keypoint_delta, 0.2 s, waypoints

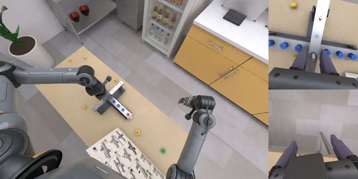R 351 722 172, 9 98 19, 90 0 -44, 94. L -177 727 238, 11 99 13, 74 0 -67, 38. Base. Head 26 69. Camera 1686, 0 93 36, 100 0 0

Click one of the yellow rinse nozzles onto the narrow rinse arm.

R500500500 L500497500 B500500500
